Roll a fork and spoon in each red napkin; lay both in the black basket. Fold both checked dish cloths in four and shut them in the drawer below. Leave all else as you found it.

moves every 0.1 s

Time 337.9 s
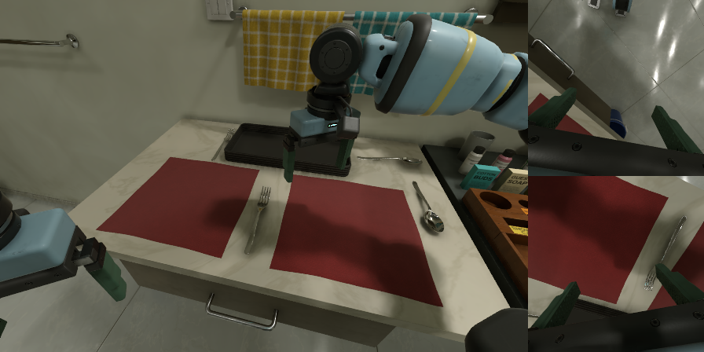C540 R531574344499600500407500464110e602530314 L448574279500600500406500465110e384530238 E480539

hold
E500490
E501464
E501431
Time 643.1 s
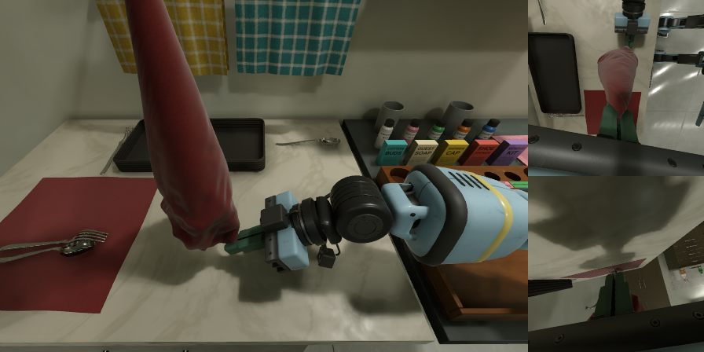C546 R490592300412548500500499400002e614561285 L477509313500600500480500402001e420490275 E500545

hold
hold
R511498501500500496500 L497505499500499500500
R523495503500500492500 L494510499500498500500
R527492504500500490500 L493512499500497500500
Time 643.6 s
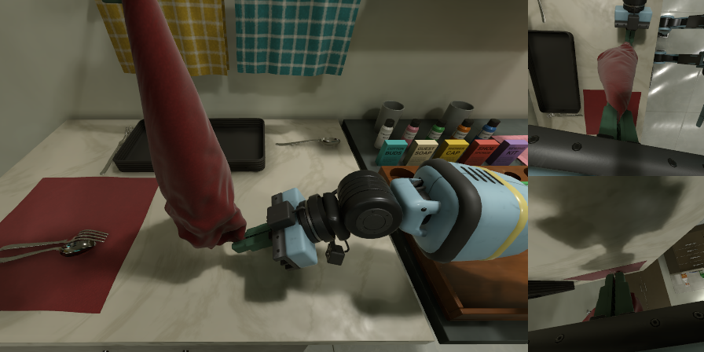C546 R495591301415553500500500400002e617558283 L476511312500600500482500402001e418491275 E500545

R527493503500500490500 L493511499500496500500
R527493503500500490500e513481493 L493511498500496500500
R527493503500500490500e511481493 L493511498500497500500
R526493503500499490500e510484493 L493511499500497500500
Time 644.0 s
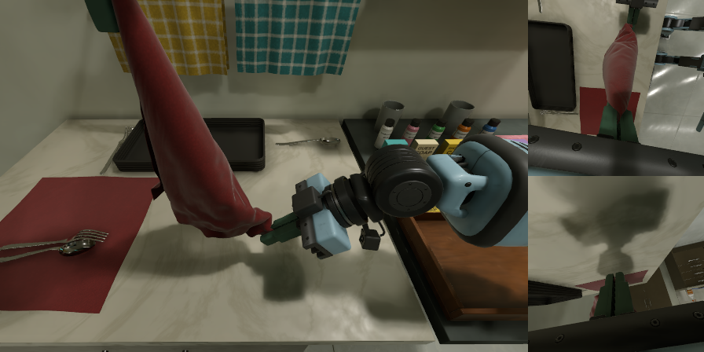C546 R507588302424565500499500400002e623550280 L473516312500600500487500401001e413493275 E500545

R526492504500499490500e509485493 L492511499500497500500
R527487505500500489500e509483493 L491514499499497500500
R527482505500500489500e506481494 L490516499500497500500
R528479506499500488500e506479494 L488517499500496500500
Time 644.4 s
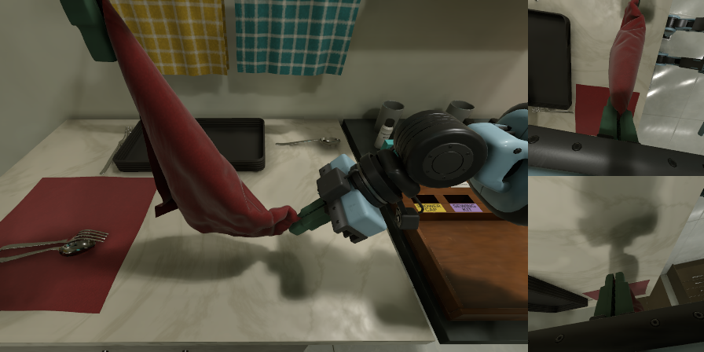C546 R519582304435576500500500400002e627543277 L469522311500600500492500400001e408496274 E500545

R527479506499500488500e504479495 L488516498500496500500
R528478506500500488500 L488517498500496500500
R528479506500500489500 L489517499500497500500
R528479506500500489500 L489517499500497499500
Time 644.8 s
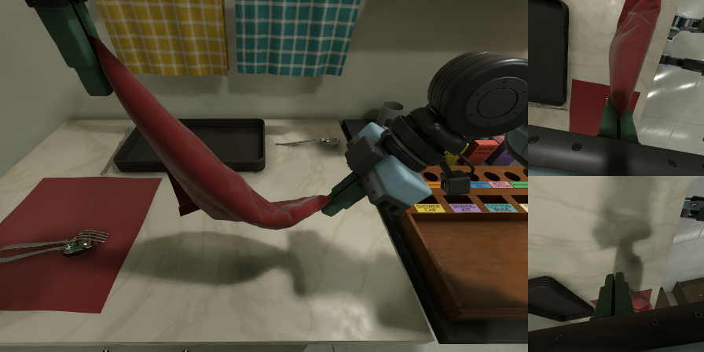C546 R531573307449586500500500400002e629535274 L464530311500600500498500400001e401500273 E500545

R526478506500500488500 L489516499500497500500
R520476504500500489500 L491514499
R514474503500500490500 L493512499
R512473503500500491500e491478502 L494512500e493504496
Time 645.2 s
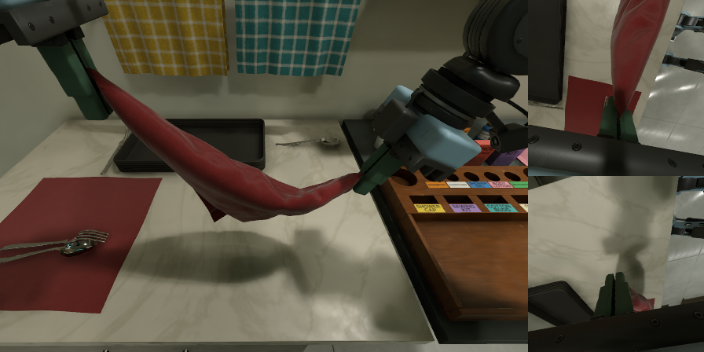C546 R540562309464593500500500400002e627528274 L460536310500600500500500400001e397504272 E500545

R512472503500500491500 L494511500
R512472503500500491500 L495510500
R511471503500500491500 L495511500
R511472504500500491500 L494512500
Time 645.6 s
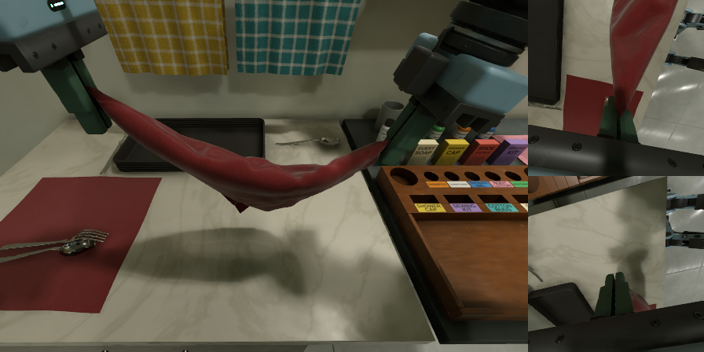C546 R545550310477597500500500400002e623519274 L457541310500600500500500400001e394506271 E500545

R511474503500500492500 L494511500
R507484501 L497506500
R502495500500500498500
hold
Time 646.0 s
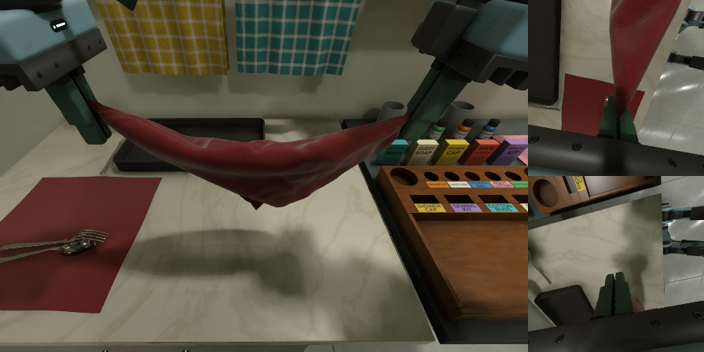C546 R548542311484599500500500400002e621515275 L456544310500600500500500400001e392507271 E500545

L500500500
hold
hold
hold
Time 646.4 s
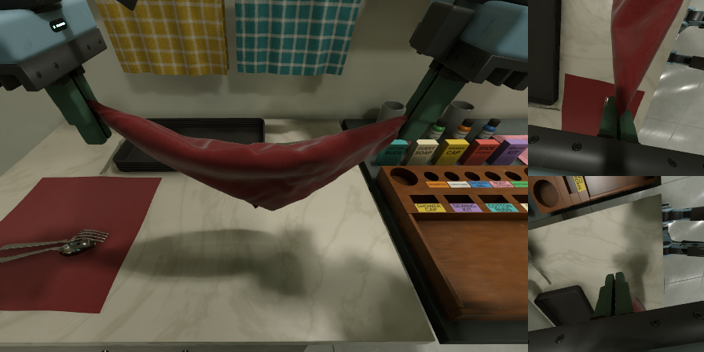C546 R548542311484599500500500400002e620515275 L456544310500600500500500400001e392507271 E500545

hold
hold
hold
hold
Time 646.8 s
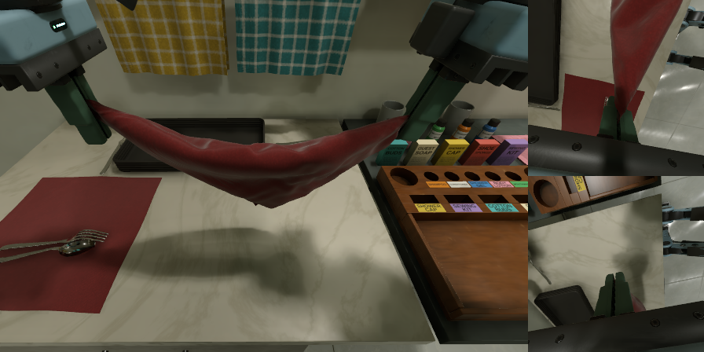C546 R548542311484599500500500400002e620515275 L456544310500600500500500400001e392507271 E500545

hold
hold
hold
hold
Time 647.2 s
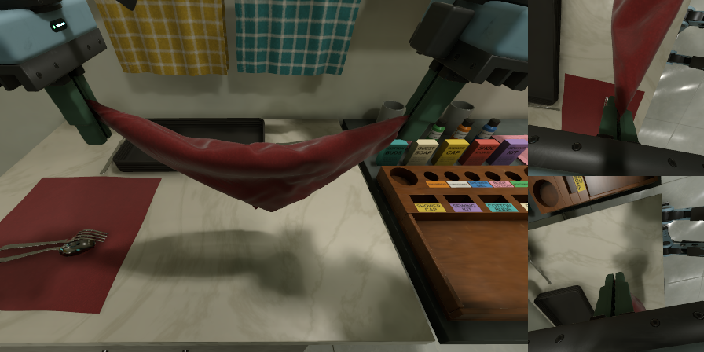C546 R548542311484599500500500400002e620515275 L456544310500600500500500400001e392507271 E500545

hold
R502507491500500499500e505499495 L499507491
R503514481500500497500e509500492 L498514481
R503517476500500496500 L497516476
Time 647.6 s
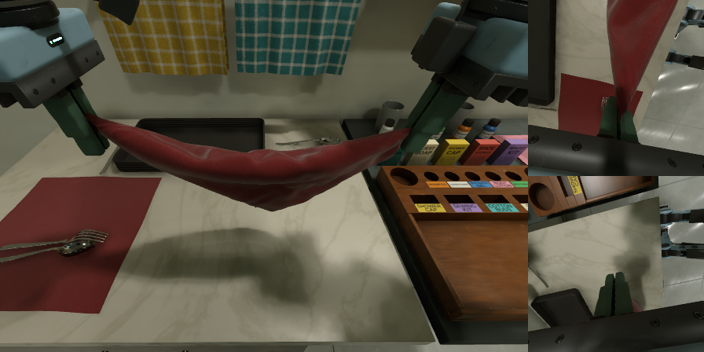C546 R549546307486599500500500400002e622515273 L456547306500600500500500400001e390508269 E500545

R504517477500500496500 L497516476
R504517478500500496500 L498516478
R503517479499500497500 L498516479e489514497
R502518484499500498500 L499518485
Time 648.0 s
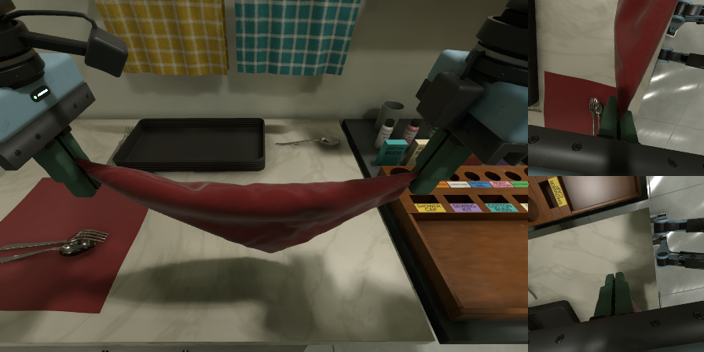C546 R550553297492600500500500400002e626516271 L455554296500600500500500400001e385513267 E500545

R501521490 L499522491
R501523494 L500523494
R500523497e504507499 L500522497
R500521505 L500521506
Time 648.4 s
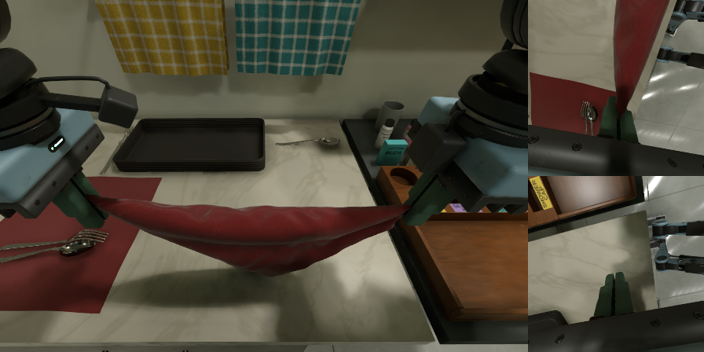C546 R551563294493600499499499400002e628520271 L455563293500600500500500400001e383518267 E500545

R500520515 L500521515500499499500
R500520520 L500520520
R501520521 L500520521500500500500
R501520520 L500519520e505506508
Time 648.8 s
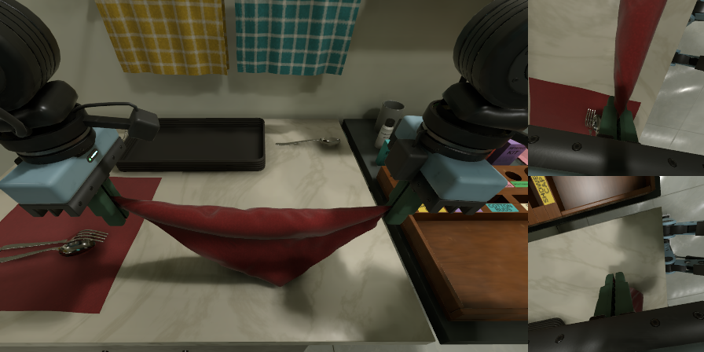C546 R551572301493600499500499400002e627525273 L455572300500600499501499400001e384522270 E500545

R500520519 L500519520e504506507
R500520519 L500519520e505508508
R500519521 L500520520e505508508
R500518522 L500518522
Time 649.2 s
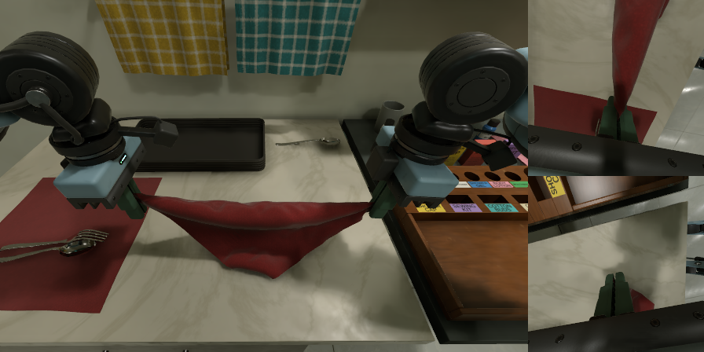C546 R551580310493600499499499400002e625529277 L454581309500600499501499400001e386526274 E500545

R500516522 L501516523
R501516522 L500516523
R500516522 L500515522
R500515523 L500515522
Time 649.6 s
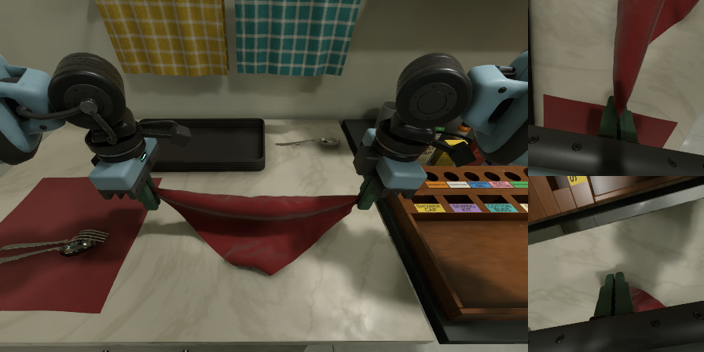C546 R551588320493600499500499400002e622533280 L454588319500600500501500400001e389529278 E500545

R500515523e491505508 L500515523
R500516522e490505508 L500515523
R500515522e490505508 L500515522
R501511520 L501511520
